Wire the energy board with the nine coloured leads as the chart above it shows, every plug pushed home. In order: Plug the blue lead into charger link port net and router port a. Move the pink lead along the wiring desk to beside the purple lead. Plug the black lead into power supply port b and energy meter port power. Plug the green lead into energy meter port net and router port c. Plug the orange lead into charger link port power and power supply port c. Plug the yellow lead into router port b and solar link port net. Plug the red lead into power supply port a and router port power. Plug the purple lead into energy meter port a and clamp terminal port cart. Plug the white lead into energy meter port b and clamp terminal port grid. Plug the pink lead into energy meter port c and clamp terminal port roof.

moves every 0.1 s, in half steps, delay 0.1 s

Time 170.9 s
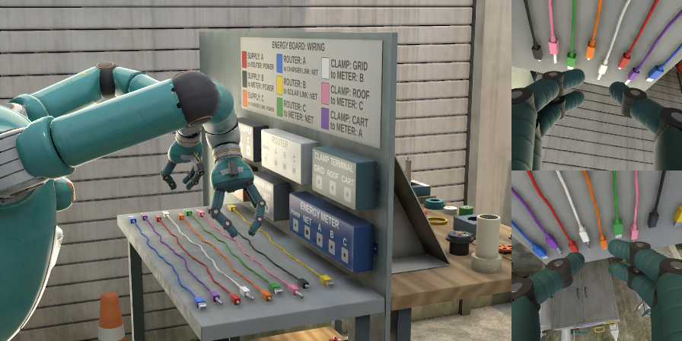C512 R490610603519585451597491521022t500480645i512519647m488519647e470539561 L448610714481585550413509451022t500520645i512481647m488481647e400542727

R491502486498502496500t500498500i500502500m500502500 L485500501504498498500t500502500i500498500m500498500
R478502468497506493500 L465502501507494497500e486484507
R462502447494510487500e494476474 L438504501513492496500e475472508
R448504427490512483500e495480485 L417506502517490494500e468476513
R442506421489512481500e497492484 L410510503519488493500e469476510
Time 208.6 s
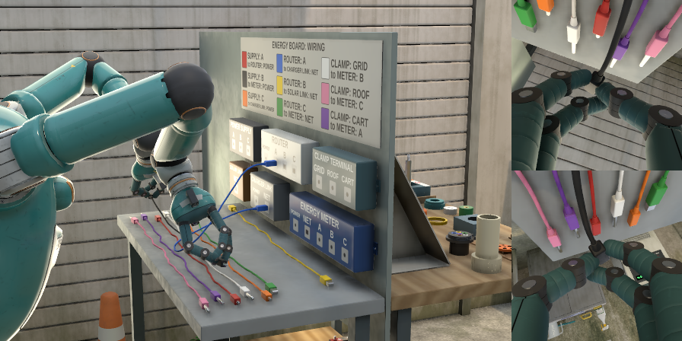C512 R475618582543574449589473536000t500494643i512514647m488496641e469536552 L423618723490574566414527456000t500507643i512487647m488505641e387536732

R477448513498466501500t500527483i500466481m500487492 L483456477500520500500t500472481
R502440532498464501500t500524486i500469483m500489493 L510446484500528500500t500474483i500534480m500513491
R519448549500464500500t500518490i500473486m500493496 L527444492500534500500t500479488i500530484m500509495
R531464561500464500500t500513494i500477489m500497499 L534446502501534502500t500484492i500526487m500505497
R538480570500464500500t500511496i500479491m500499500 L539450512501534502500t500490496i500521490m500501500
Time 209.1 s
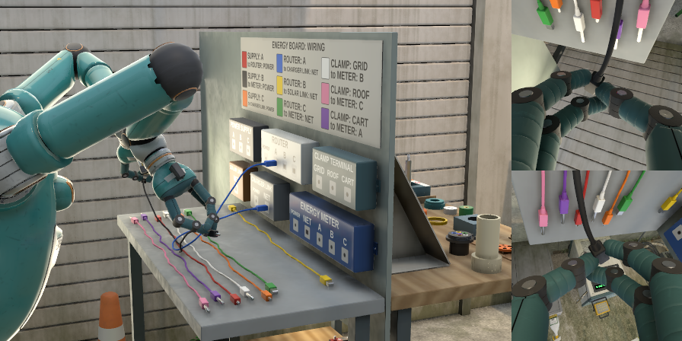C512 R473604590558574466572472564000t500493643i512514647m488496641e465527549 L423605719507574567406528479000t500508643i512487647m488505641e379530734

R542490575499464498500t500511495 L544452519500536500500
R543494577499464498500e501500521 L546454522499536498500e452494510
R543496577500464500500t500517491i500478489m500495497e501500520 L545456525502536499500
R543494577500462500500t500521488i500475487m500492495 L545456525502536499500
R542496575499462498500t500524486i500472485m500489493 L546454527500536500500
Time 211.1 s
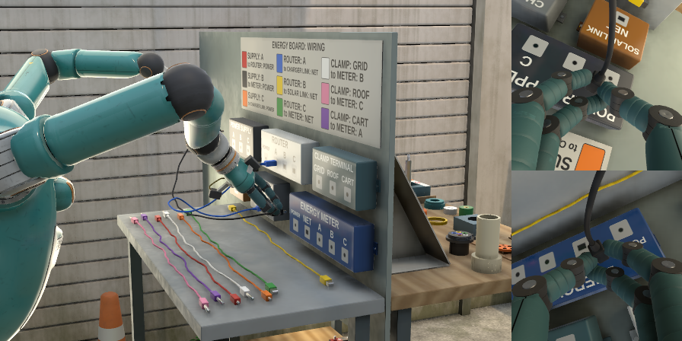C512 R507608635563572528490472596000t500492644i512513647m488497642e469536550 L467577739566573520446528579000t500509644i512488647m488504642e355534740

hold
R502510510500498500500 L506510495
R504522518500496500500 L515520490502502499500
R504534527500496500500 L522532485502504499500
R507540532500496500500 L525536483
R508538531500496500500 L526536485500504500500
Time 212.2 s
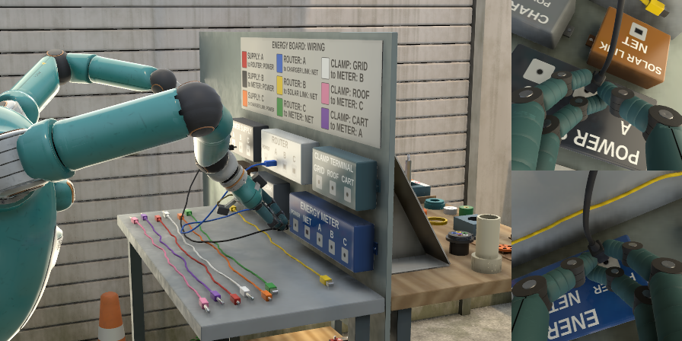C512 R510619645562572530485473595000t500492645i512513647m488497642e472544560 L477587735567572518448528581000t500509644i512488647m488504642e365534739

R508500503 L508500503
R508500503 L508500503
R511500504 L511500504
R512500506 L512500506
R513502505t500514493i500477488m500496497 L513502505502500499500
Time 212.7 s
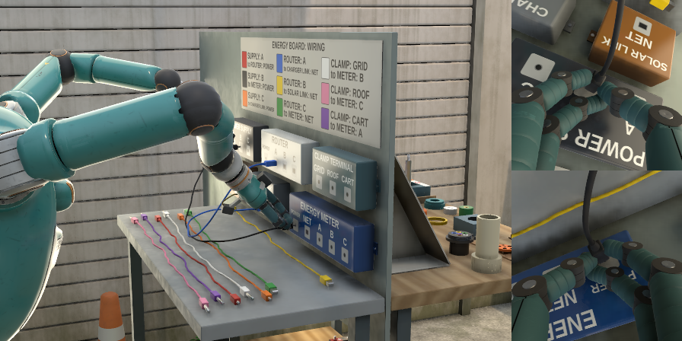C512 R513619646562572530485473595000t500492644i512513647m488497642e472544561 L479587736567572518448528581000t500509644i512488647m488504642e367534739

R516504506t500518491i500474486m500493496 L514502507t500484492i500523488m500505497
Rt500521488i500471484m500491494 L514504507t500480489i500526486m500508495
R511502504500500500500t500525486i500469483m500489493 Lt500477487i500528485m500510494
Rt500528483i500467481m500487492 L509502505t500474484i500530483m500512492
Rt500530480i500464478m500485490 Lt500471482i500533481m500514491
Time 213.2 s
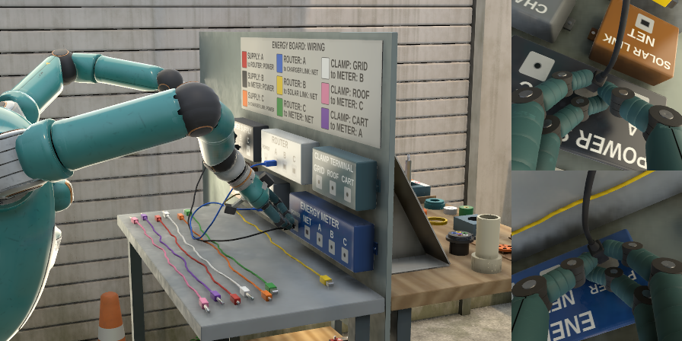C512 R514619646562573531485473595000t500492644i512513647m488495641e472544562 L480587736567572518448527581000t500509644i512489646m488505641e368534739

Lt500470480i500534480m500514490
R509500505 L508502503
R507498506 L509502500
R510498506 L511502499
R514500507 L514502502
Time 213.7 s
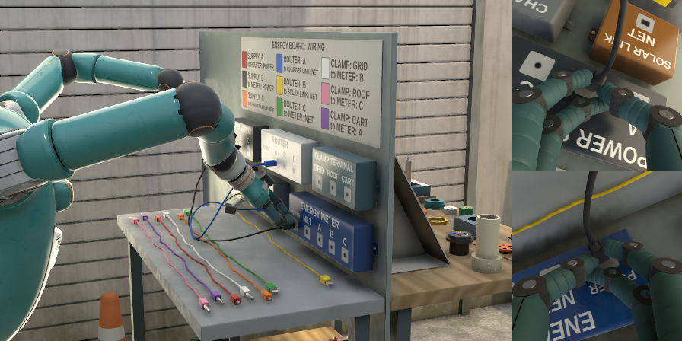C512 R514619646562573530485473595000t500493644i512513647m488494641e472544562 L480587736567572518448527581000t500508644i512489646m488507640e369534739

R517502507 L518504505
R520504508 L519504507t500472482i500535478e513492494
R521502508 L521504508
R519502507 L519502507
Rt500532477i500468483 L516504506
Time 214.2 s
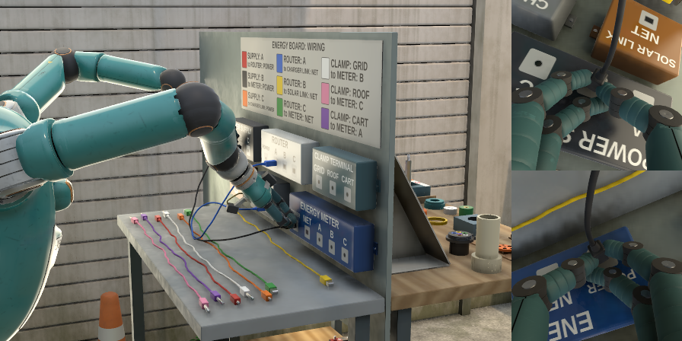C512 R515619647561573530485473595000t500493644i512513647m488494641e472544562 L482587736567572518448527581000t500508643i512488646m488507640e370533738

hold
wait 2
L519504507
L521504508
L522504509t500469478i500531483
Ri500467482
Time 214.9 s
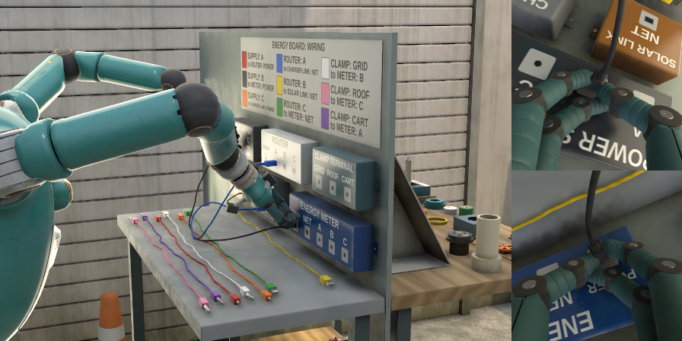C512 R515619646561573531485473595000t500494643i512513647m488494640e472545563 L482587737566572518448527581000t500508643i512488646m488507640e371533738

L521504508
hold
Rt500524485i500474487m500490493 Lt500477486i500525488m500510494
R512502506t500509496i500490497m500496498 L513502505t500492496i500509497m500503498
R504502505t500499500i500501500m500501500 L505500502t500501500i500499500m500499500
R502502504t500498500i500502500m500502500 L503502501t500502500i500498500m500498500
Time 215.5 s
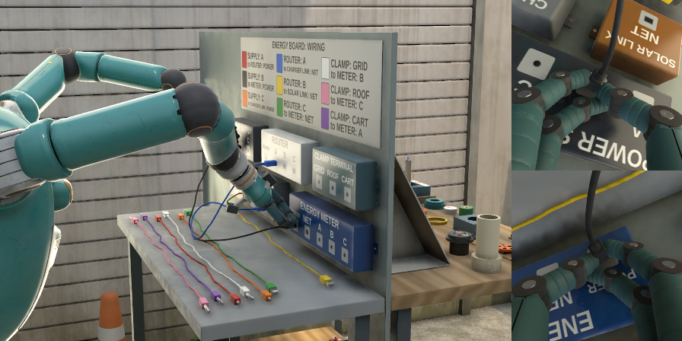C512 R515619646561573531485473595000t500493643i512514647m488494641e472545562 L482587737567572518448527581000t500508643i512487647m488507640e371534738

R501502502t500498500i500503500m500503500 L502502499t500502500i500497500m500497500
R499500503t500497500i500503500m500504501 Lt500503500i500497500m500496501
R496500502t500491501i500507499m500518504 L498500496t500508501i500493499m500481504
R495500503t500491501i500504499m500521505 L498500496t500508502i500496500m500478506
Rt500492501i500502499m500519504 L496498497t500507502i500498500m500480505
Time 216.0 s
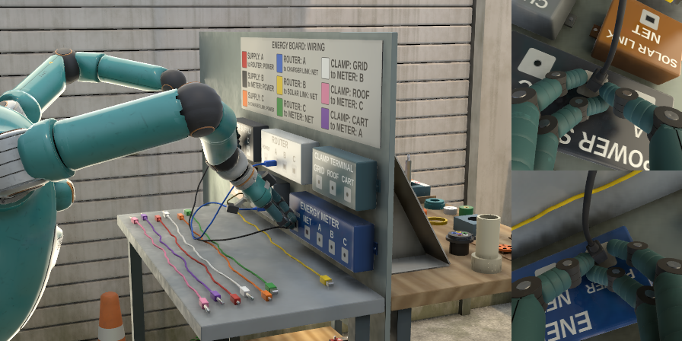C512 R515619647562573531485473595005t500487644i512518647m488500642e472544562 L483587736567572518449527581004t500513643i512482647m488502641e370534738

R496500500t500496501m500516504 L496498497t500504502m500485505
R497496499m500514504 L496498497t500503501m500486504
R494492496m500512503 L494494496m500488504
R488486494t500499500m500510503 L488486494m500489503
R478476491m500505501 L478476491
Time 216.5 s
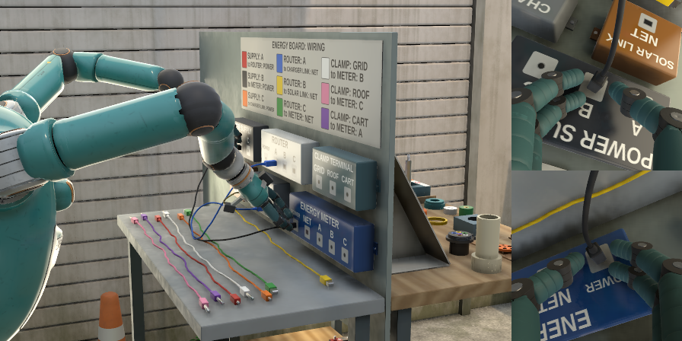C512 R513618647562572531485473595024t500480645i512520646m488521647e471544562 L481587735567572518449527581023t500520645i512480647m488480646e368533738

R468468489m500497500 L468468489m500501500
R465464488m500495499e490468485 L464466489m500505499
R468468489m500495499 L468470489
R483484493 L481482493
R496496497
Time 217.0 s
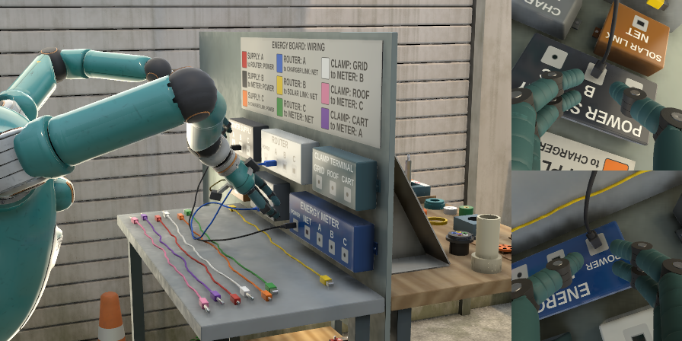C512 R505610644562572531485473595025t500479645i512520646m488522647e469537558 L473578733567572519448527581024t500521645i512480647m488478647e361533739

Rm500499500
hold
R498498501t500499500i500501500m500501500 Lt500501500i500499500
R490494498500506500500m500501500 L494502496498494501500
R482488495500514500500 L486502493498488501500
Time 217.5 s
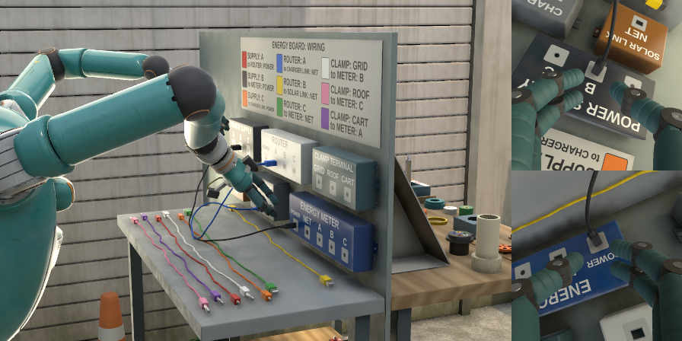C512 R505609643562573530485473595025t500479645i512520646m488520647e469537558 L472578732567572519448527581024t500521645i512480647m488479647e360533739

R470478492500524500500 L472500489500478500500
R459470488501532502500 L463500487500468500500
R454466487501536502500 L459498484500464500500e501484493
R453466485500536500500 L459500484500464500500
R455466484500536500500e479468539 L459500484498464501500
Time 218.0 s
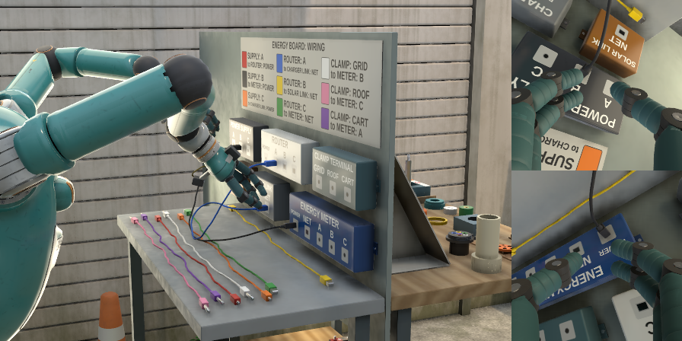C512 R496603640567573515509472596026t500478645i512521646m488521647e467532563 L464578730561572533431528567025t500522645i512479647m488479647e359531739

R456466483501538502500 L459502484499462503500
R461470479501538502500 L460502486499462503500
R470480470498538501500 L465506488500462500500
R484490457498538501500 L474520492500462500500
R490496447500536500500 L483532497499464503500e542482482
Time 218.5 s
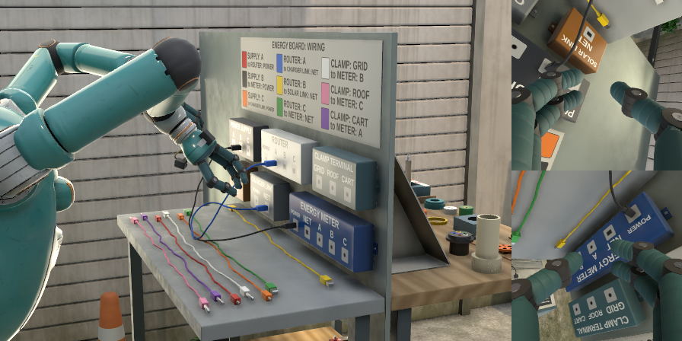C512 R485594634568573491541472587026t500478645i512521646m488521647e462525572 L453578726546573552412528538025t500522645i512479647m488479647e363527736

R495500443501536502500 L487538502499464503500
R497502444501538502500 L490540502500462500500
R503508445500538500500 L490544502498462501500
R508514447500538500500e504504489 L490544502498464501500
R513524452501536502500 L490544502500464500500
